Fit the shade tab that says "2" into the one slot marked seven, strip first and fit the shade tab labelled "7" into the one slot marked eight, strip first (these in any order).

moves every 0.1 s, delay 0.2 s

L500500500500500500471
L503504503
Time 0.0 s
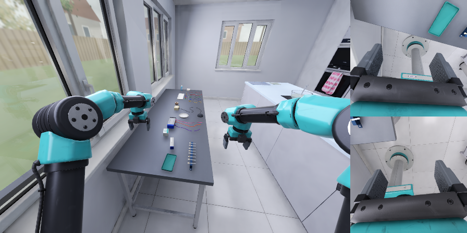C529 R581615375500600500600500494094 L446611412500600500600500494094

L508510507501500500500
L516519513503499500500
L524527519504499500500
L529533523505499500500
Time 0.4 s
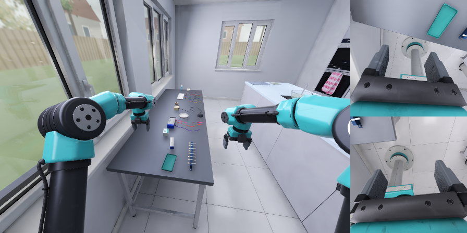C529 R581615375500600500600500494094 L449615415500600502600500495065

L530535524505499500500
L530534524505499500500
L530534524505499499500
L529534524505499499500
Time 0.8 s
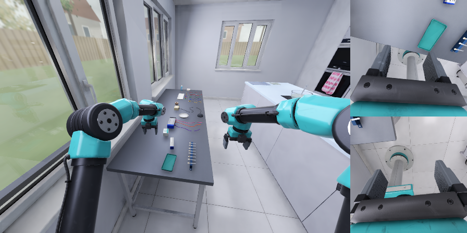C529 R580615375500600500600500494094 L462630425500600509600501496065

L529534524505499500500
L531535524505499500500
L530534524506499500500
L529534524506498500500
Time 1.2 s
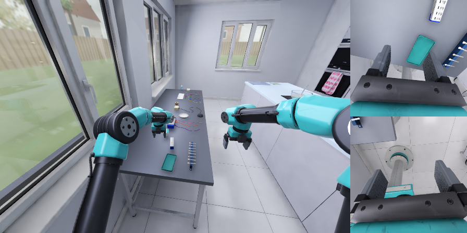C529 R581615375500600500600500494094 L476645436500599516600500498065

L529534524505498499500
L528536523505499499500
L525538521505499500500
L518534516
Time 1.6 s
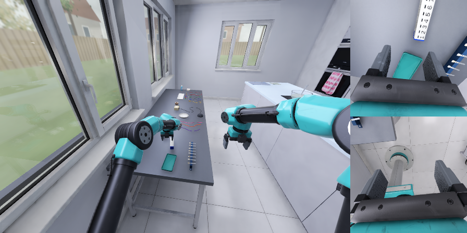C529 R581615375500600500600500494094 L488661446500597523600500500065

L509527509502500500500
L502516503
L500507501
hold
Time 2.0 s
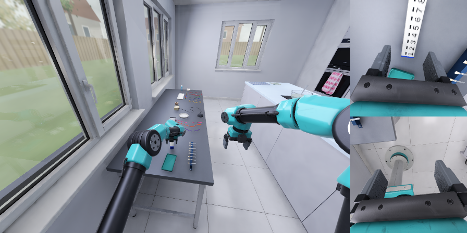C529 R581615375500600500600500494094 L493673450500597526600500501065

hold
L500500500500500500483
L500504501
L500510501
L500515502500499500500
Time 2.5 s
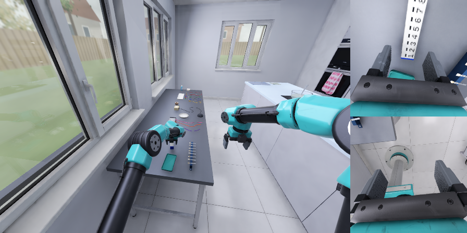C529 R581615375500600500600500494094 L493674451500597526600500501055

L501518503
L501517502
L500513501
L500508501
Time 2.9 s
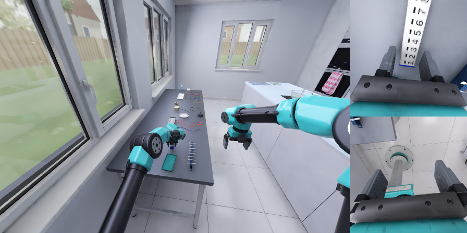C529 R581615375500600500600500494094 L493681451500597526600500501048

L500505501500499500500
hold
L500500500
hold
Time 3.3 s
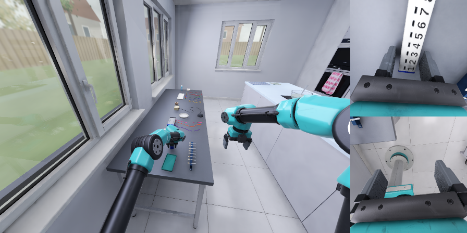C529 R581615375500600500600500494094 L493683452499597526600500502048

hold
L500500500500500500474
hold
hold
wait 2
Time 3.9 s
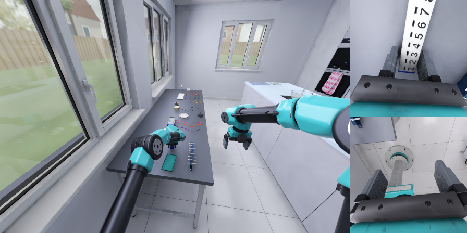C529 R581615375500600500600500494094 L493683452499597526600500502031

hold
L500498499
L501495498500498500490
L502494496500494500500
L503496492500488500500
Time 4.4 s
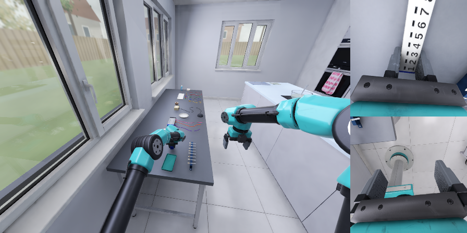C529 R581615375500600500600500494094 L493683451499597526600500503030

L504498489500485500500
L504499489500484500500
L504499489500485500500
L504501490501486500500
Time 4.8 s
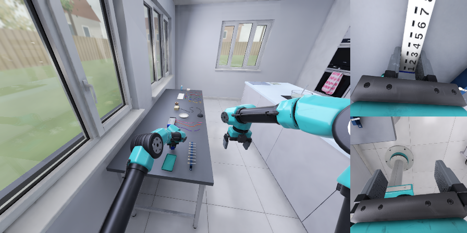C529 R581615375500600500600500494094 L495681448495597525598500521030

L503503492501489500500
L502504496500494500500
L501503499
L500503500
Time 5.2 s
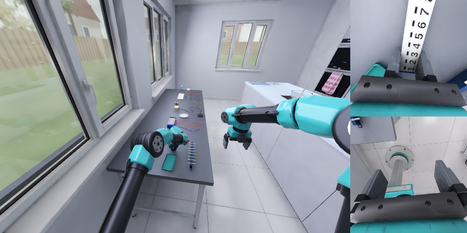C529 R581615375500600500600500494094 L496682444490596524592500539030

L499502500500500500518
hold
hold
hold
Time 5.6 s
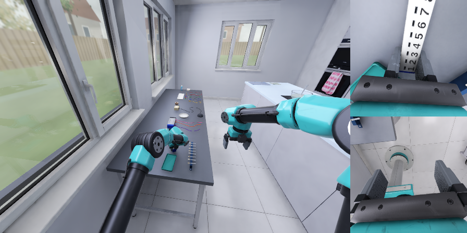C529 R581615375500600500600500494094 L496683444490597524592500540034

hold
hold
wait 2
L501493499
L501484499
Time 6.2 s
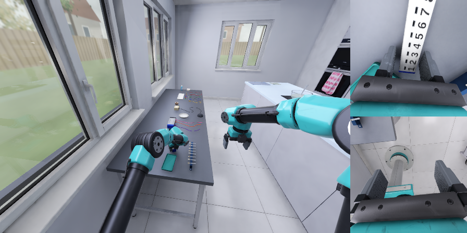C529 R581615375500600500600500494094 L496683444490597524592500540048

L502474499499503500500
L504469499498506501484
L507476498497511502500
L508488498496516502500
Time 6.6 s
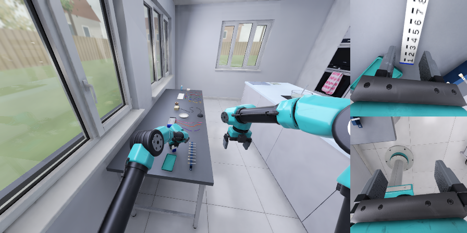C529 R581615375500600500600500494094 L497673443490597523593501536044

L508495499496518502500
L509497499496518502500
L510499499496518501500
L510499499496518501500
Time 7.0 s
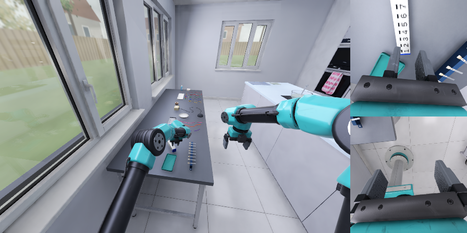C529 R581615375500600500600500494094 L501669443493598520599505510032

L509499499497518501500
L509498499497518500500
L509498500497518500500
L509499499497518500500
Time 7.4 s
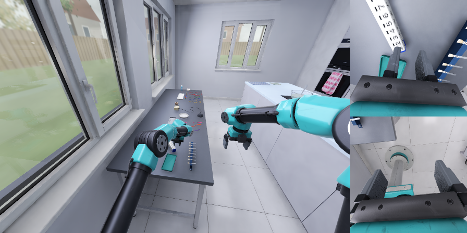C529 R581615375500600500600500494094 L505669442497599516598506482032

L508499499497518499500
L508499499498518499500
L509499499498518499500
L509498500498518499500
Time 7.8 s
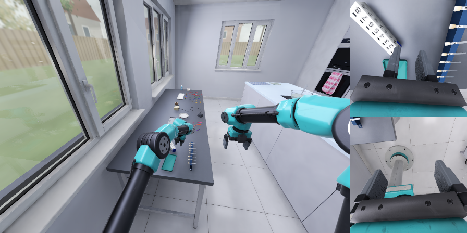C529 R581615375500600500600500494094 L509668442502599512589504455032

L509498500498519498500
L509498499499518498500
L509499499499518498500
L508499499499518498500
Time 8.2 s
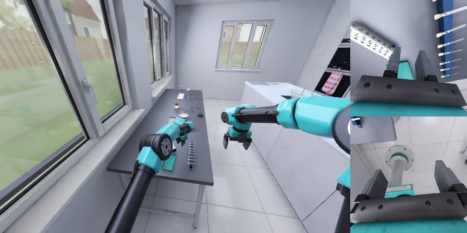C529 R581615375500600500600500494094 L513667442507599509573501432032

L508498499500518497500
L509498499500518497500
L509499499500518497500
L509499499500518497500
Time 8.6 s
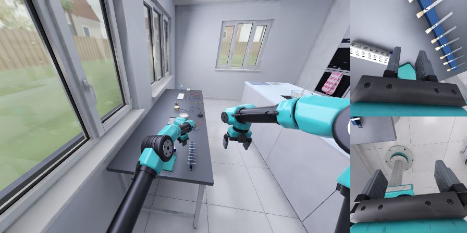C529 R581615375500600500600500494094 L517667441513599505552498414032

L508499499501518497500
L508500500501518497500
L508501500501518496500
L509503499502518496500
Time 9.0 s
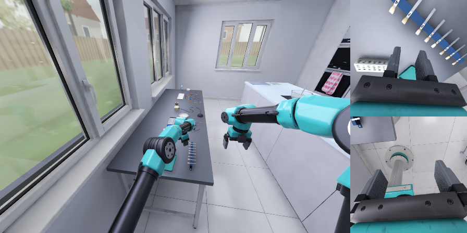C529 R581615375500600500600500494094 L520666441518598502526497403032

L509505499502518496500
L509508499502517496500
L506513500502512497500
L504514500501507498500
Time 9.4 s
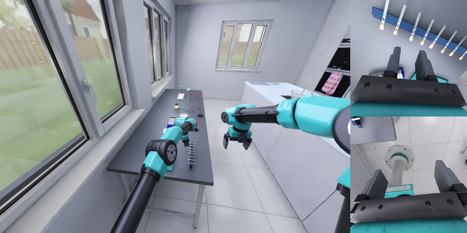C529 R581615375500600500600500494094 L524669440524597499499499400032

L502509500
hold
hold
L501505499500500500484
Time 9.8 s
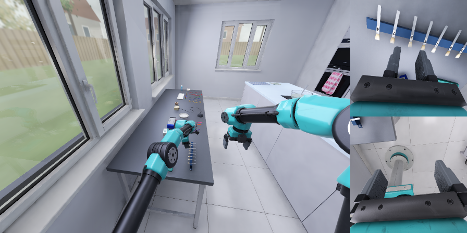C529 R581615375500600500600500494094 L525673440526597498492500400032

L502510499
L502514499
L502514499
L502512500
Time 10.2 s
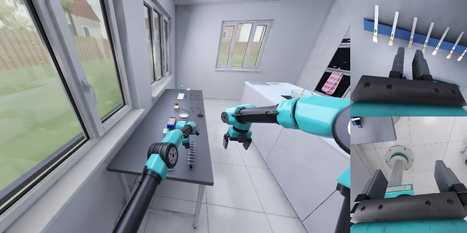C529 R581615375500600500600500494094 L526676440526597498492500400016

L501509500
L500507500
L500504500
hold
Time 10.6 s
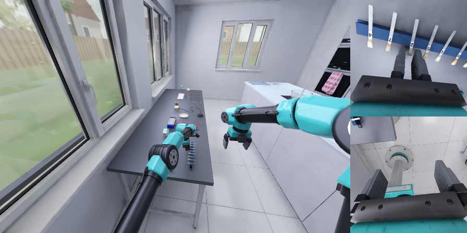C529 R581615375500600500600500494094 L527681440526597498492500400016

hold
L500500500500500500484
hold
hold
hold
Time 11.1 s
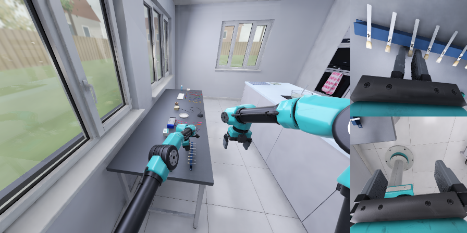C529 R581615375500600500600500494094 L527681440526597498492500400009

L500498500
L500492500
L499485500500498499500
L497482501497493498500
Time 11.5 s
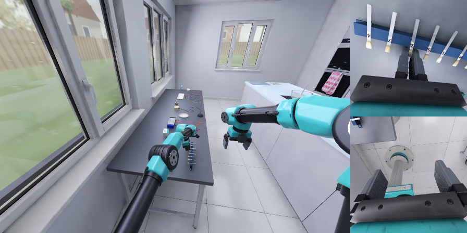C529 R581615375500600500600500494094 L527680440526597498492500400007

L496484502495487496500
L495489503494484495500
L494493504494484494500
L494496504493484494500
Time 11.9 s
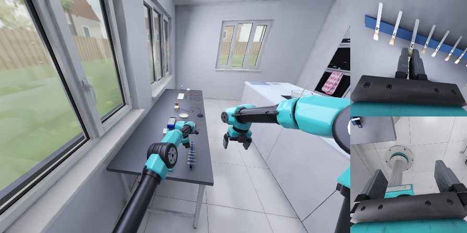C529 R581615375500600500600500494094 L525673441530595497506495400007

L494496503493484495500
L494497503493484495500
L494497503493484494500
L494497503492484494500
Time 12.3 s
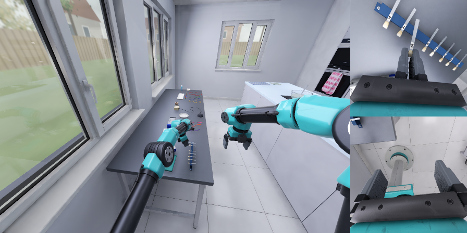C529 R581615375500600500600500494094 L523671442539592496529484406007

L494496503492485495500
L494496504492485495500
L494496504492484495500
L494497503492484495500
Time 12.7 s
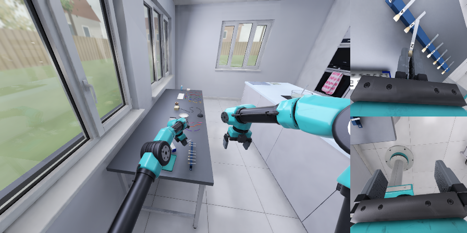C529 R581615375500600500600500494094 L520670443547588496549470418007

L494496503491485495500
L494497504491486495500
L494497504491485494500
L493496503491485494500
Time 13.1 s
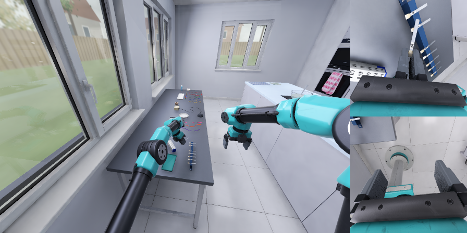C529 R581615375500600500600500494094 L518668445555584497564456437007

L494496503491486495500
L494497504490486495500
L494497504490485494500
L494497504490485494500
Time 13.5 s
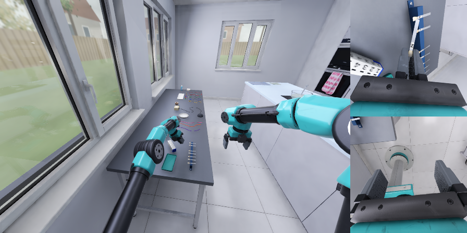C529 R581615375500600500600500494094 L515667447562578499571443460007

L494496503490486494500
L493496504490486494500
L493496504490486494500
L494497504489487494500
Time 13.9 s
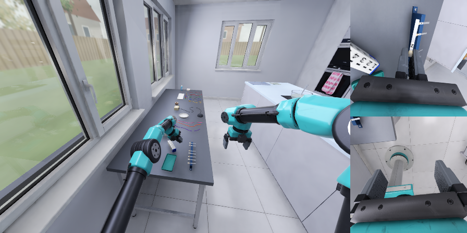C529 R581615375500600500600500494094 L512665448569573501572432486007

L494497503489487494500
L494497503489487494500
L493496504489487494500
L494496504489487494500
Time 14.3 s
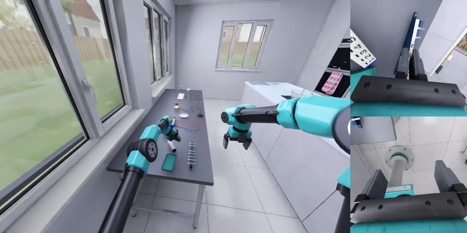C529 R581615375500600500600500494094 L509664450575566505566426512007

L494496504488487493500
L493496504488487493500
L493497504489488493500
L494496504489488493500
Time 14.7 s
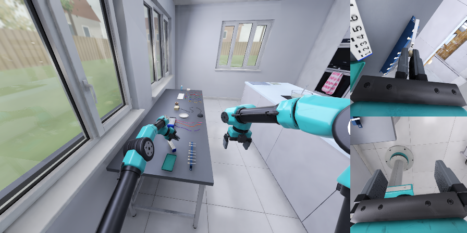C529 R581615375500600500600500494094 L507662452579560509553424538007

L494497504488488493500
L493496504488489493500
L493496504488489493500
L493496504488488493500
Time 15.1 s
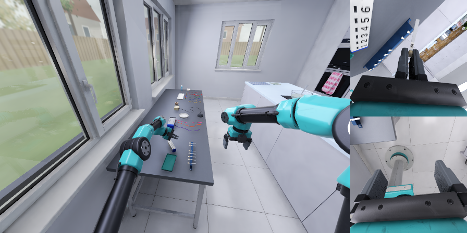C529 R581615375500600500600500494094 L504661453583554514536428560007

L494496504488488492500
L494496504488489492500
L493497504488490492500
L492497504487489492500
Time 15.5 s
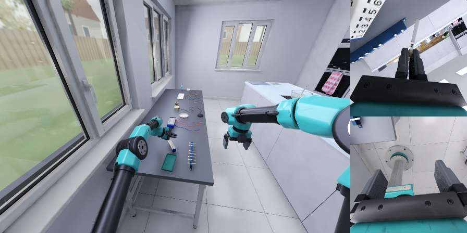C529 R581615375500600500600500494094 L501659455586547520516438577007

L493497504487490492500
L494496504488490491500
L494496504488490491500
L493496504487490491500
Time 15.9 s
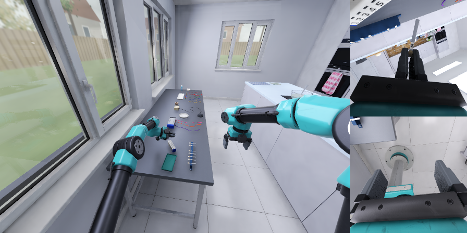C529 R581615375500600500600500494094 L498657457588540525496454589007

L493496504487490491500
L493496504488491491500
L493497504488491490500
L493500504487491490500
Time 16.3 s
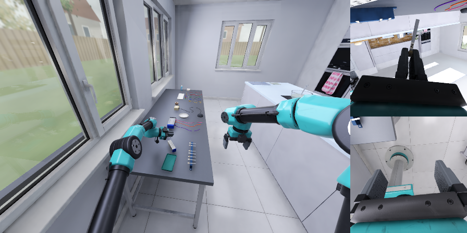C529 R581615375500600500600500494094 L495655459589533531477474594007

L493502504488491491500
L495508503491493493500
L496514502495496495500
L498514501497498497500
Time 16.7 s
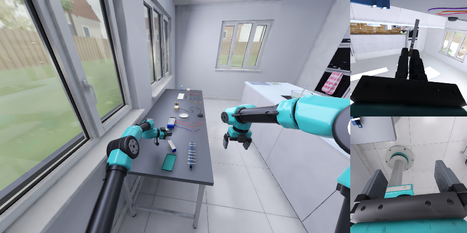C529 R581615375500600500600500494094 L492656460588527538462495592007

L499508501
hold
L500502500
hold
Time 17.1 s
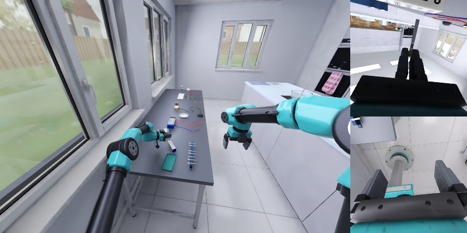C529 R581615375500600500600500494094 L491661461588526539459500591007

hold
L500501500
L500503499499500500500
L499504499
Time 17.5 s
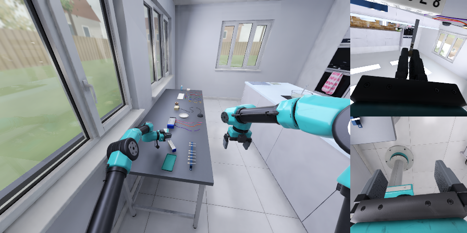C529 R581615375500600500600500494094 L491661461588526539459500591007

L499505500
L500504500
L501503500
L500503500
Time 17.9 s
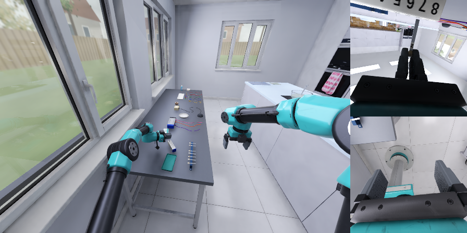C529 R581615375500600500600500494094 L491663461588526539459501591007

L500504500
hold
hold
hold
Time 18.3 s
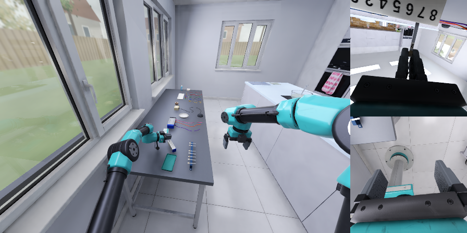C529 R581615375500600500600500494094 L491664461588526539459501591006

L500503500
L500507500
L500509500
L500508500
L500506500
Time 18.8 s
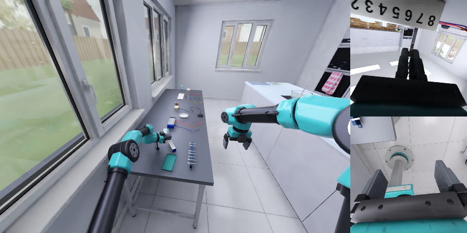C529 R581615375500600500600500494094 L491667461588526539459501591006

L500503500
L500501500
L500501500500500500510
L500501500500500500509
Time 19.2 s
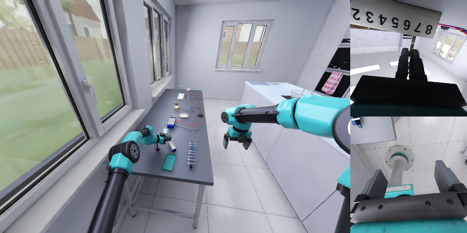C529 R581615375500600500600500494094 L491668461588526539459501591006

hold
hold
hold
hold
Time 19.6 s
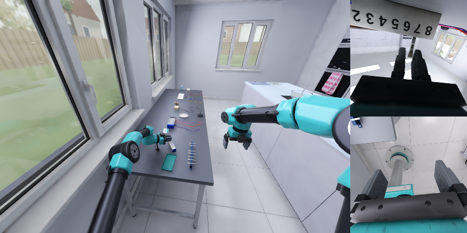C529 R581615375500600500600500494094 L491668461588526539459501591015

L498494499
L498488498500501501500
L506483495499503504500
L518485491498506508517
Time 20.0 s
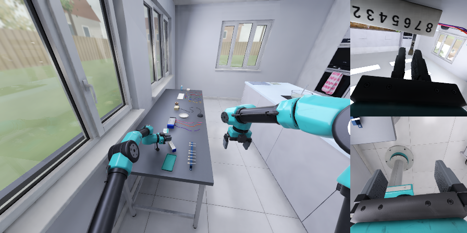C529 R581615375500600500600500494094 L490666460588526539460501592015

L528489489498508511500
L535497488497509513500
L537500488497509514500
L536501488497509514500
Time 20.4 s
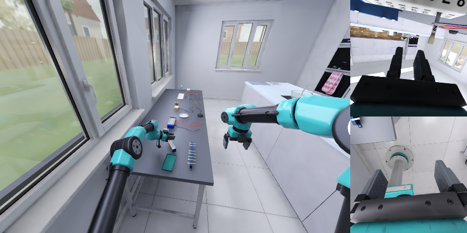C529 R580615375500600500600500494094 L502661456587541527471499596033

L537500488497510514500
L537501488497510514500
L538506488497509514500
L535511489497508512500
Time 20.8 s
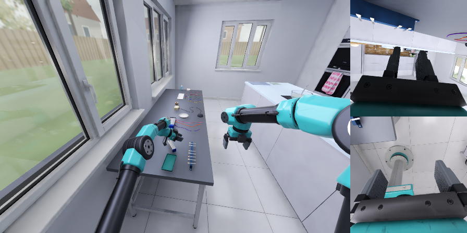C529 R581615375500600500600500494094 L518661450579560513486498599032

L525515493498505508500
L512516497499502503500
L505510500
hold
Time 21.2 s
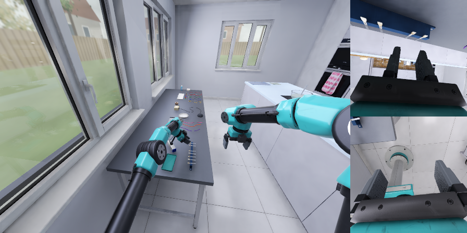C529 R581615375500600500600500494094 L529667447572569504494500600032

L500500500
hold
L500501500500500500497
L503505500
L506509500
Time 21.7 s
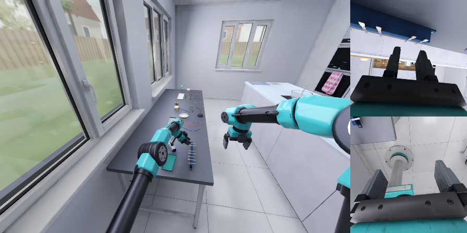C529 R581615375500600500600500494094 L529668447572569504494500600032

L507512500
L506514500
L504513500
L503509501
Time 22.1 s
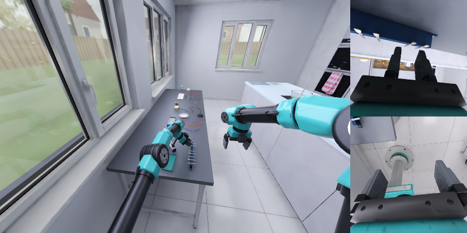C529 R581615375500600500600500494094 L532673447572569504494500600029

L501505501
L501504500
hold
hold
